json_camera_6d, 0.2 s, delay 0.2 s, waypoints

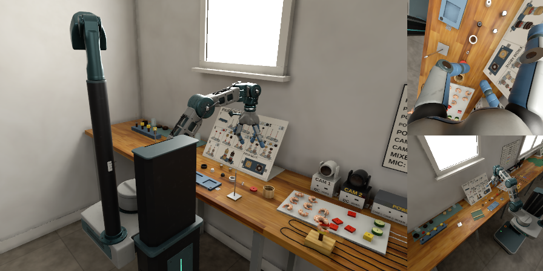R 229 25 1346, -2 94 33, 90 -13 42, 39, tips 0 -29 158, 124 0 138, 0 29 158, -124 0 139. Base. Camera 1558, 2 -94 -33
{"arm": {"position": [0.229, 0.025, 1.346], "rotation": [-0.434, -0.305, 0.848, 0.900, -0.125, 0.417], "gripper": 0.039, "thumb": [0.000, -0.029, 0.158], "index": [0.124, 0.000, 0.138], "middle": [0.000, 0.029, 0.158], "ring": [-0.124, 0.000, 0.139]}, "base": [0.000, 0.000, 0.000]}

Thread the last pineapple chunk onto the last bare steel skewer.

{"arm": {"position": [0.229, 0.026, 1.347], "rotation": [-0.435, -0.304, 0.847, 0.900, -0.125, 0.417], "gripper": 0.039, "thumb": [0.000, -0.029, 0.158], "index": [0.123, 0.000, 0.138], "middle": [0.000, 0.030, 0.158], "ring": [-0.123, 0.000, 0.138]}, "base": [-0.177, -0.001, 0.010]}
